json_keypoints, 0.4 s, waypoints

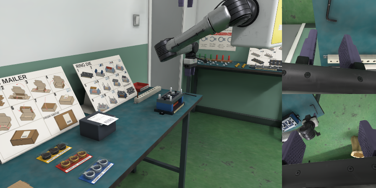R 598 -170 1393, 0 0 -100, 0 -100 0, 94. L 415 -10 950, -1 0 -100, -10 99 0, 40. Base. Camera -418 1217 1271, 69 -65 -31, -68 -73 0
{"right": {"points": [597.7, -169.6, 1513.5, 597.7, -112.7, 1393.5, 597.7, -226.7, 1393.5]}, "left": {"points": [415.5, -9.7, 1069.5, 411.7, 20.2, 949.6, 417.9, -39.5, 949.5]}, "base": [0.0, 0.0, 0.000]}

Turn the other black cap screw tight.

{"done": true}
